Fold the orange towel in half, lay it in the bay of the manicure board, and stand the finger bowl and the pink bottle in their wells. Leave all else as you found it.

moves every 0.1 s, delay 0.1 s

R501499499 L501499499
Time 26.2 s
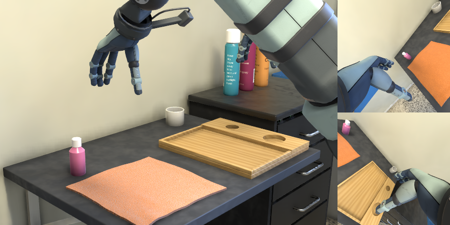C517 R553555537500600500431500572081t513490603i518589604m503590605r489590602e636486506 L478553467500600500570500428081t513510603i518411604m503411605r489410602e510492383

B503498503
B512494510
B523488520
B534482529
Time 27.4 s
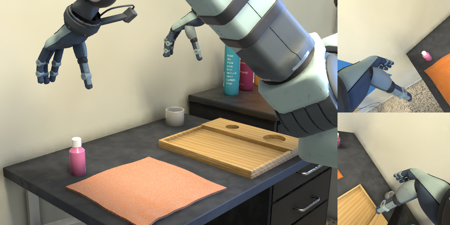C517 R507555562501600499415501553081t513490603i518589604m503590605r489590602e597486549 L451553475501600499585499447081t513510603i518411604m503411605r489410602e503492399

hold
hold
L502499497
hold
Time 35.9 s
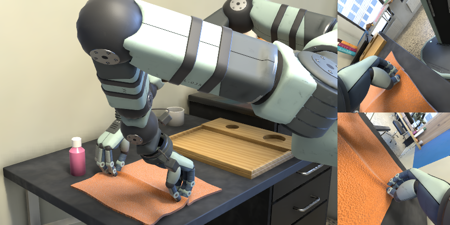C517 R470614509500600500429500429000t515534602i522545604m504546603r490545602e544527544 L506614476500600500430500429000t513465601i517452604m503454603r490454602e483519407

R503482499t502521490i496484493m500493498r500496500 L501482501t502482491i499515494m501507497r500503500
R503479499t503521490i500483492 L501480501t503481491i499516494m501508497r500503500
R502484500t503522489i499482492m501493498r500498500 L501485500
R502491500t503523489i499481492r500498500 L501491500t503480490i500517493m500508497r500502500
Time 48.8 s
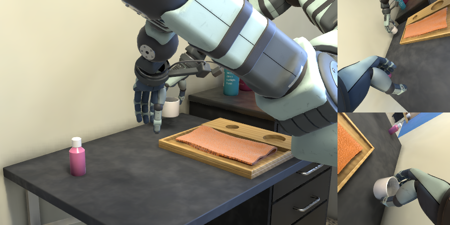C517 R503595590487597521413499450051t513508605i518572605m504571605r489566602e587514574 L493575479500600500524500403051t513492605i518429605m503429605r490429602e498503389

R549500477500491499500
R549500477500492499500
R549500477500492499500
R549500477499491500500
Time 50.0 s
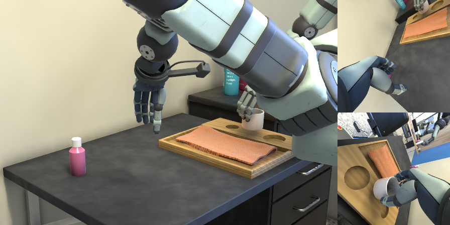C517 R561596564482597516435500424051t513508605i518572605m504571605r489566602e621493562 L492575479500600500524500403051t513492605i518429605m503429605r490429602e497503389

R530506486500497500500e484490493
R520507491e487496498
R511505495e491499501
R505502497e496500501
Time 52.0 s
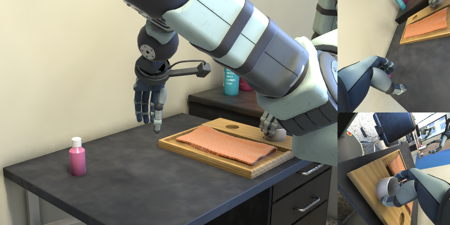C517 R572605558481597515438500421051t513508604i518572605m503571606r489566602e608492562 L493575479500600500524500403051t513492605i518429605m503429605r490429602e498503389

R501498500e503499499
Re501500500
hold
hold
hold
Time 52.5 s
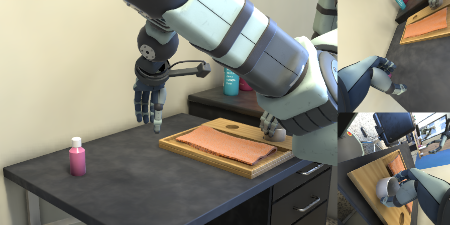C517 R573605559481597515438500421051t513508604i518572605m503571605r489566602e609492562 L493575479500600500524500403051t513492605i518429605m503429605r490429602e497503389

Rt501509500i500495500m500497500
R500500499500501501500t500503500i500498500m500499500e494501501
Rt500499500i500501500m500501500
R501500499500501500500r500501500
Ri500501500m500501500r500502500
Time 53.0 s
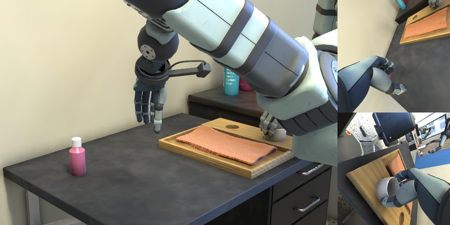C517 R572605559480597515437499422054t513506604i518573605m503572605r489566602e607492562 L493575479500600500524500403051t513492605i518429605m503429605r490429602e498503389

R501498499t500499500i500501500m500501500
R500493499500499500500t500497500i500503500m500503500r500504500e491494494
R499485499t500492500i500506500m500506500r500509500e483488487
R496473498t500491500i500508500m500508500r500514500e478480476
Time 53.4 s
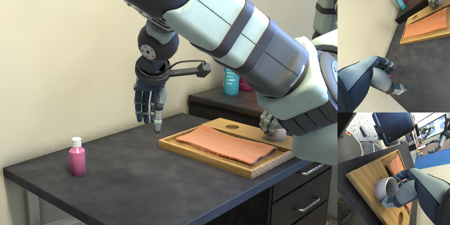C517 R572603559481597515438499422058t512504604i518576605m503574605r489570602e606491561 L493575479500600500524500403051t513492605i518429605m503429605r490429602e498503389

R493463496t500494500i500505500e476475467
R485465493500501500500t500498500e471479465
R476472490499503499500e465487469
R464484486498505499500e461495475
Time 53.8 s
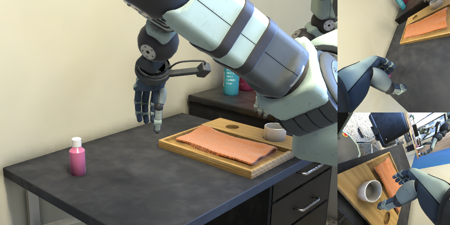C517 R568590557481597515437500423072t512497604i518582605m503581606r489582602e596482549 L493575479500600500524500403051t513492605i518429605m503429605r490429602e498503389

R455493483498506499500e464500480
R451499482497507499500
R450499482497508499500
R451498482498508499500
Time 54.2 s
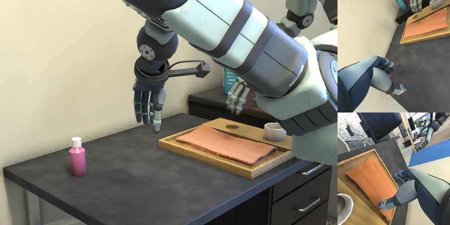C517 R548587549485598513430499429072t512497604i518582605m503581605r489582602e581481539 L492575479500600500524500403051t513492605i518429605m503429605r490429602e497503389

R451498481498508499500
R451499482498507500500
R450499482497507500500
R449499482497508499500
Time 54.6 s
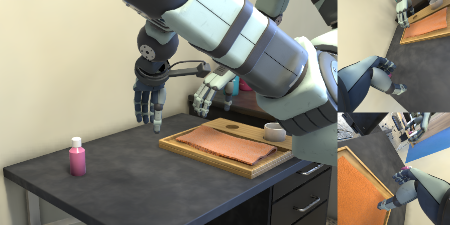C517 R527587541489599511422498437072t512497604i518582605m503581605r489582602e570483529 L493575479500600500524500403051t513492605i518429605m503429605r490429602e498503389

R450499482498508499500e486507487
R451499482498508499500e491506496
R451498482497508500500e492507502
R451498483497508499500e488510501
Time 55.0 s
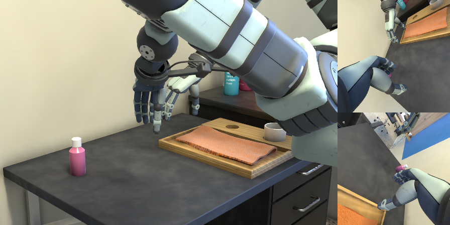C517 R506587533493599508416499446072t512497604i518582605m503581605r489582602e564485523 L493575479500600500524500403051t513492605i518429605m503429605r490429602e498503389

R451498483498507499500e486512503
R451498482498507499500e483515502
R451498482498508499500e482518504
R452499483497508499500
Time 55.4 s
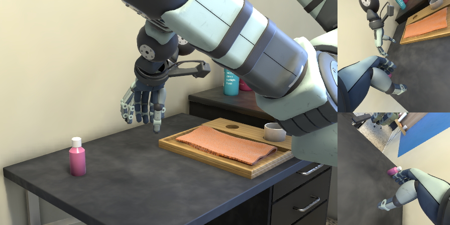C517 R484586525496600505410499456072t512497604i518582605m503581605r489582602e558490523 L492575479500600500524500403051t513492605i518429605m503429605r490429602e498503389

R451498483497508500500e477525500
R452499482498507499500e477528501
R453499483498507499500e476533501
R456501485498506500500
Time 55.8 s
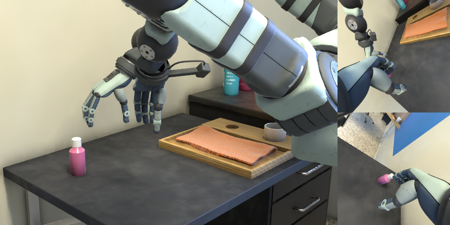C517 R463586517499600502406500466072t512497604i518582605m503581605r489582602e549500524 L493575479500600500524500403051t513492605i518429605m503429605r490429602e498503389

R462503487499504500500
R473503489
R485503494500501501500
R495501498
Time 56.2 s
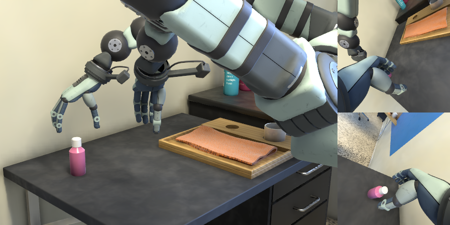C517 R448588511501600500404501471072t512497604i518582605m503581605r489582602e540514521 L492575479500600500524500403051t513492605i518429605m503429605r490429602e498503389

R500499500
hold
hold
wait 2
R502499501
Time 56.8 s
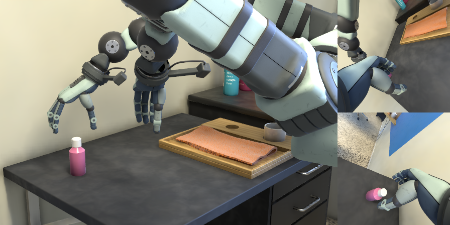C517 R447588511500600500404500472072t512497604i518582605m503581605r489582602e539516520 L492575479500600500524500403051t513492605i518429605m503429605r490429602e498503389

hold
R502499502
hold
hold
hold
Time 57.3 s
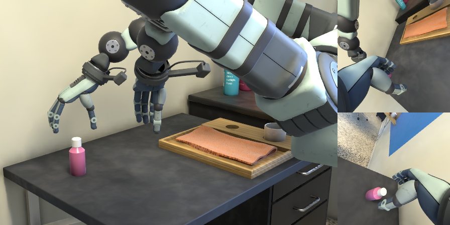C517 R447588511500600500404500471072t512497604i518582605m503581605r489582602e539516520 L493575479500600500524500403051t513492605i518429605m503429605r490429602e498503389

R503504501t500503500i500496500m501497500r500497500
R503509502t500507500i500493500m501494500r500494500
R503517503t500510500i500491500m500491500r500491500
R503523502t500511500i500490500m500489500r500490500
R502528501t500511500i500489500m500489500r500489500
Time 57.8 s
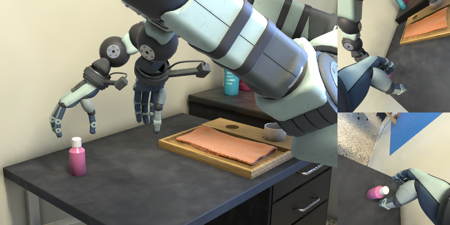C517 R448592512500600500404500471060t513503605i518575605m504576605r489576602e539518521 L493575479500600500524500403051t513492605i518429605m503429605r490429602e498503389

R502528500t500511500i500489500m500489500r500489500e494521506
R502523500t500510500i500490500r500489500
R502516501t500504500i500495500m500494500r500495500
R502508500t500498500i500499500m500498500r500496500
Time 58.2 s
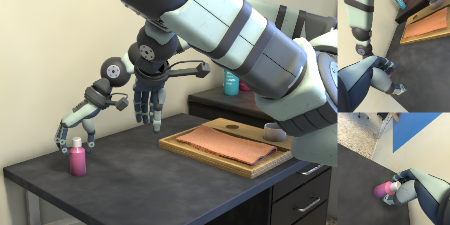C517 R448603512500600500404500471036t513515605i518563605m503563606r489564603e537525523 L492575479500600500524500403051t513492605i518429605m503429605r490429602e498503389

Rt501504499i500496499m500499499r500496500
R502500500t501512497i500492498m500498498
Rt501517496i499490498m500496499
Rt501515497
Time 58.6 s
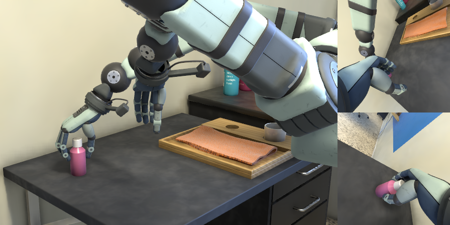C517 R448606512500600500404500472031t513517604i518561605m503560605r489557603e536526523 L493575479500600500524500403051t513492605i518429605m503429605r490429602e498503389

Rt501515497i499488498m500495499r500498500
Rm500494499
Ri500488497r500498500
hold
Rt502514497i500490498m501496499
Rm501497499
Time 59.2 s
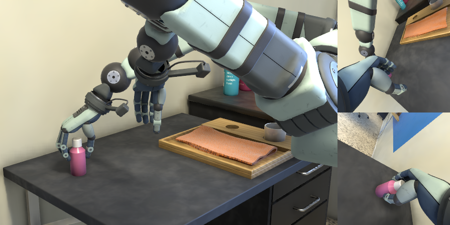C517 R448606512500600500404500471029t512518604i518560605m503559605r489554602e536526523 L492575479500600500524500403051t513492605i518429605m503429605r490429602e498503389

Rt501513497i499491498
Rt501512498m500497499
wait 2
R502494500
R503486501
R505475503i500492498
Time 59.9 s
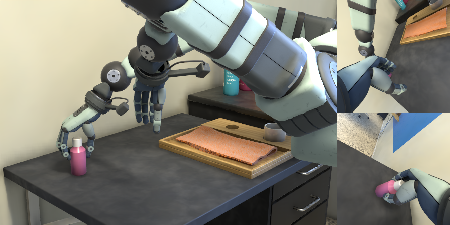C517 R448604512500600500404500471030t512517605i518560605m503559605r489554602e536526523 L492575479500600500524500403051t513492605i518429605m503429605r490429602e498503389

R509468505
R518471511500499500500t501511498
R528480519
R537490526499499500500
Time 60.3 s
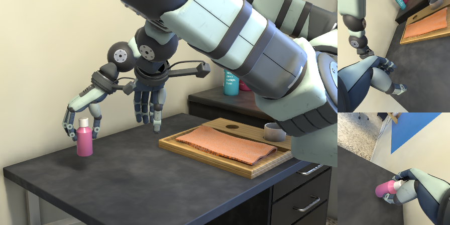C517 R453593516500600501404500471030t512517605i518560605m503559605r489554602e540515524 L493575479500600500524500403051t513492605i518429605m503429605r490429602e498503389

R543497529499499500500
R545500531500499500500
R544500530t501512498
R545499530500498499500
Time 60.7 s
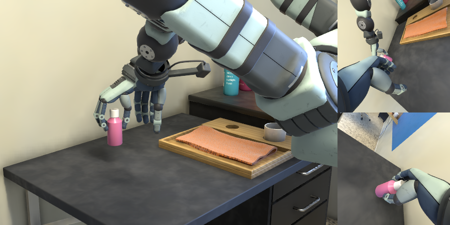C517 R470592528499600500405499470030t512517605i518560605m503559605r489554602e550503533 L493575479500600500523500403051t513492605i518429605m503429605r490429602e498503389

R546500531
R545500531
R546500531500499500500
R545500530500498500500
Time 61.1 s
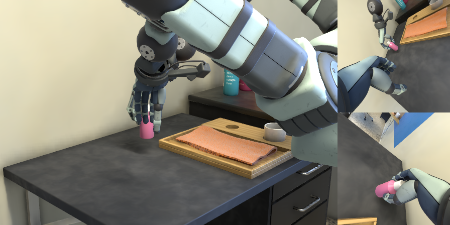C517 R489592541500600500405500468030t512517605i518560605m503559605r489554602e561496542 L493575479500600500524500403051t513492605i518429605m503429605r490429602e498503389

R544500530
R544500530500499499500
R545500531500499499500
R545500531
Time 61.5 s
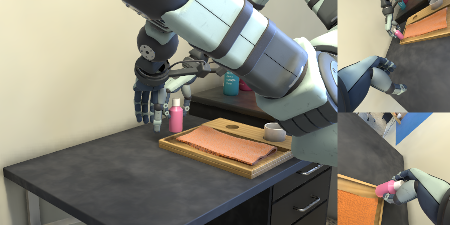C517 R508592555500600500406500466030t512517605i518560605m503559605r489554602e573492550 L493575479500600500524500403051t513492605i518429605m503429605r490429602e498503389

R545500530500499500500
R545500530500498500500
R545500530
R543501529500499499500
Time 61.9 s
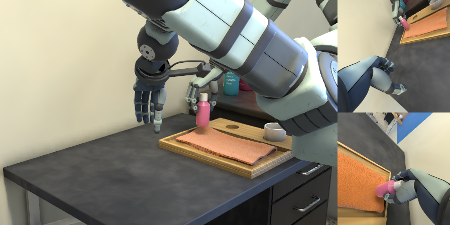C517 R526593568499600500407499464030t512517605i518560605m503559605r489554602e586491557 L493575479500600500524500403051t513492605i518429605m503429605r490429602e498503389

R541502528500499499500
R536504524
R530506519e518507511
R520506513
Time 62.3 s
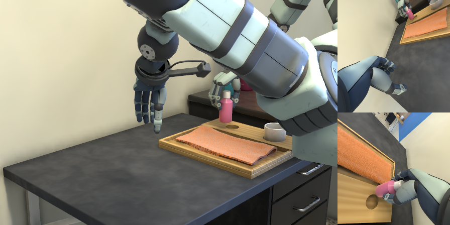C517 R542594580500600500407500463030t512517605i518560605m503559605r489554602e596492562 L493575479500600500524500403051t513492605i518429605m503429605r490429602e498503389

R512505507
R505502502
hold
hold
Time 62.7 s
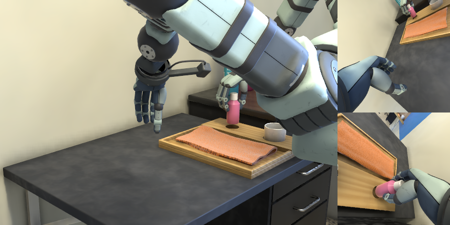C517 R547596583500600500407500463030t512517605i518560605m503559605r489554602e600494564 L493575479500600500524500403051t513492605i518429605m503429605r490429602e498503389

hold
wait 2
R499499499
hold
hold
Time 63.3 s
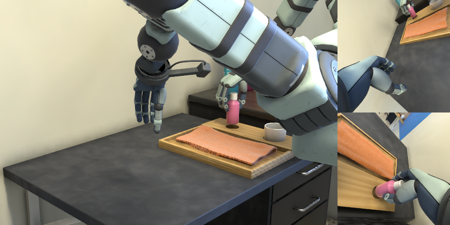C517 R546596583500600500407500463030t512517605i518560605m503559605r489554602e600494564 L493575479500600500524500403051t513492605i518429605m503429605r490429602e498503389

hold
R501500499
R501503499
R501505499
R501505499
R501504499
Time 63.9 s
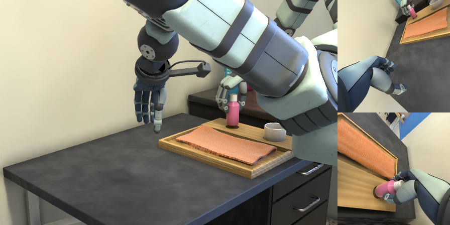C517 R546597583500600500407500463030t512517605i518560605m503559605r489554602e599495565 L493575479500600500524500403051t513492605i518429605m503429605r490429602e498503389

R501505499
R501505499
R501505499
R501505499
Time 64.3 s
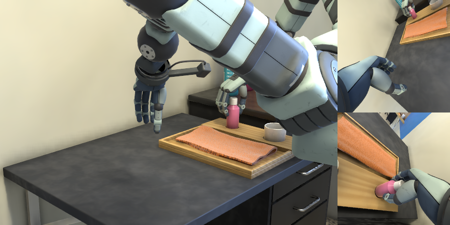C517 R547600583500600500407500463030t512517605i518560605m503559605r489554602e599496566 L493575479500600500524500403051t513492605i518429605m503429605r490429602e498503389

R501505499
R500505499
R500504500
R501504500
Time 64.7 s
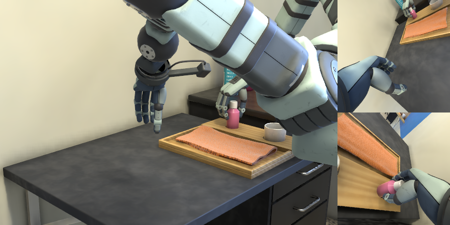C517 R547602583500600500407500463030t512517605i518560605m503559605r489554602e598498567 L493575479500600500524500403051t513492605i518429605m503429605r490429602e498503389

R501499499
hold
hold
hold
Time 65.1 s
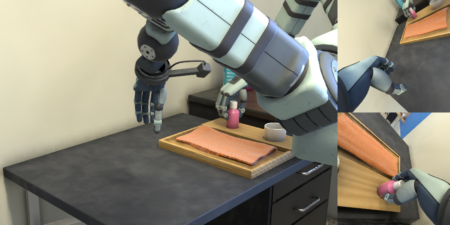C517 R546602583500600500407500463030t512517605i518560605m503559605r489554602e598498567 L493575479500600500524500403051t513492605i518429605m503429605r490429602e497503389

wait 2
Rt500507499i500496500m500498500
Rt500501500i500499500m500499500
Rt500499500i500501500m500501500r500501500
hold
R501500500500501500500t500499500i500501500m500501500r500502500
R501499500t500499500i500501500m500502500r500502500
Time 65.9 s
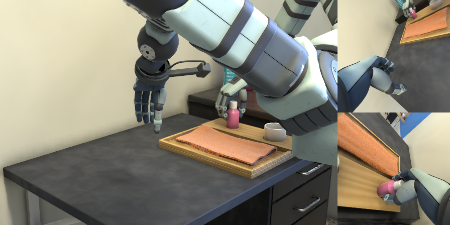C517 R546602583500600500407500464033t512516605i518562605m503560605r489555602e598498567 L493575479500600500524500403051t513492605i518429605m503429605r490429602e498503389

R501494499500500500500t500495500i500504500m500505500r500505500
R500487499500499500500t500493500i500508500m500508500r500509500
R500476499t500491500i500510500m500510500r500515500
R501467499t500491500i500510500m500511500r500513500
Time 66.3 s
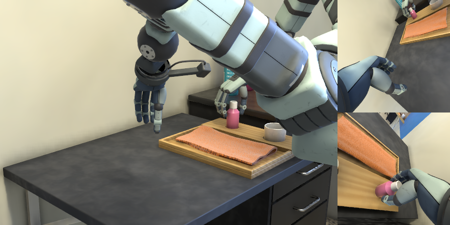C517 R546599583500600500407500463045t512510605i518568606m503567605r489562603e599496566 L493575479500600500524500403051t513492605i518429605m503429605r490429602e498503389

R502463496r500511499
R503462494i499503500
R504462490r500503500
R506466486e503480474
